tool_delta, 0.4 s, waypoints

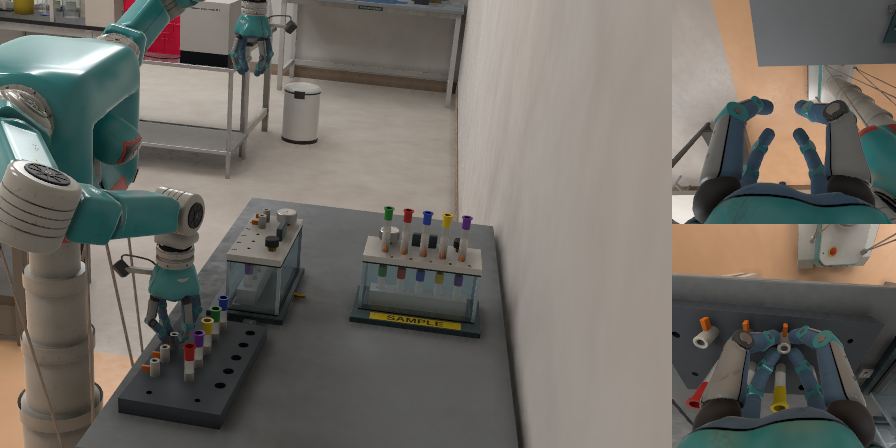R -212 682 1239, -1 100 0, 76 0 65, 17, tips 0 -15 123, 16 0 123, 0 16 123, -15 0 123. L -168 386 1988, -1 100 0, 59 0 -81, 36, tips 0 25 123, 25 0 123, 0 -25 123, -25 0 123. Base. Camera 1555, 3 36 93, 100 -8 0

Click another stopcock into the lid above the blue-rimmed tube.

R500500500500500500483t500507500i493500500m500495500r505500500 L500500500500500500499t500500500i500500500m500500500r500500500 B500500500
